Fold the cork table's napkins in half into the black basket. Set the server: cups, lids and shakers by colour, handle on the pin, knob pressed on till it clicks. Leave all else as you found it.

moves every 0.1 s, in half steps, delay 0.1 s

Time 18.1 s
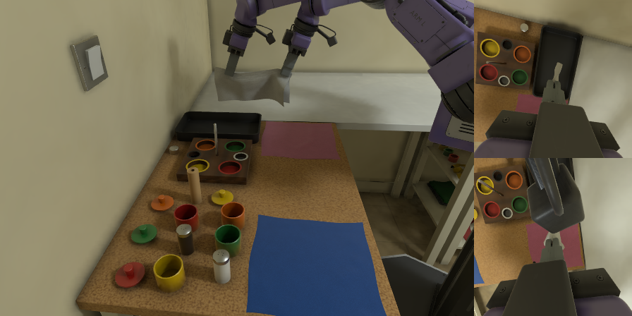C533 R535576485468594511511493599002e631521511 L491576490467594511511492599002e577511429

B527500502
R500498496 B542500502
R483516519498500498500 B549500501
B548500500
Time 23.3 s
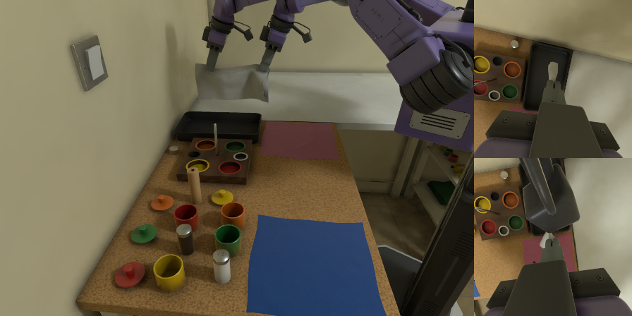C533 R519575494467594511510491599002e613521524 L475575498467594512511491599002e559510441

hold
hold
hold
hold
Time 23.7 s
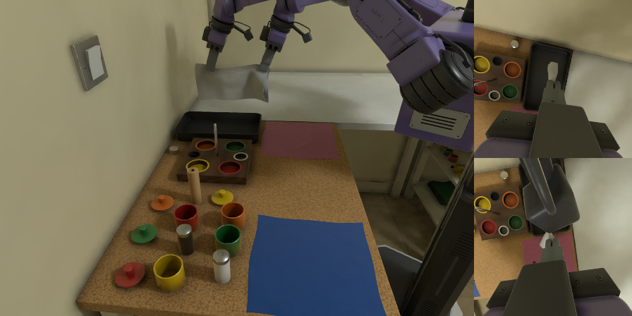C533 R519575494467594511510491599002e613521524 L475575498467594512511491599002e559510441

hold
hold
hold
R500500500
R498502506504500500500 L498504506504500500500
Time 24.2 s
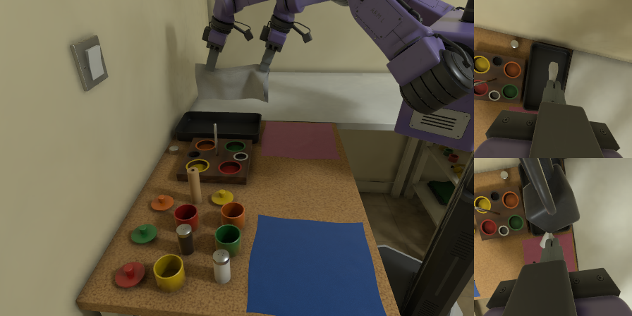C533 R519575494467594511510491599002e613521524 L475575498467594512511491599002e559510441

R494508514508500500500 L494508514508500502500
R491514528514500502500 L489516528514500502500
R485522538520500503500 L483522543520500503500
R481528549524500503500 L479526551526498503500
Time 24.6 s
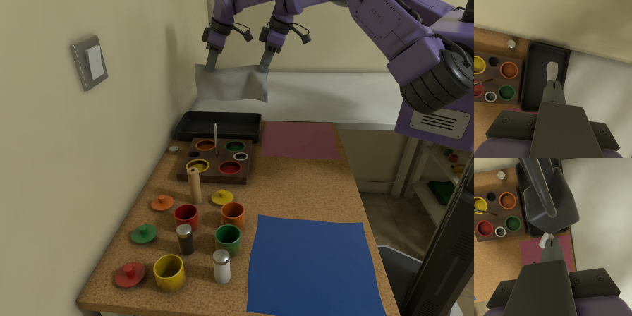C533 R518576496467593515510488599002e613521523 L474576500466593515510488599002e558511441

R480530553528498503500 L478528557528498503500
R478530555530498503500 L476528557530498503500
R480530555530500503500e486518490 L478532557530500503500
R480532555530500503500 L480532559530500503500
